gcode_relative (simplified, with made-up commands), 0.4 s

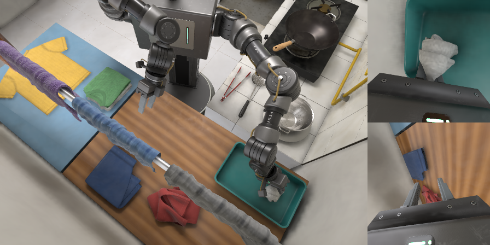R 515 -2 1006, 53 -23 -82, -75 32 -58, 45. L 678 571 822, 27 58 -77, -32 -70 -64, 11. Base. Camera 841 224 1751, -37 -9 -93, -22 98 -1

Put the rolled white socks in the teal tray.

T2 G91 G1 X-4.3 Y-10.0 Z-7.3 A0.0 B0.0 C0.0 S7.6
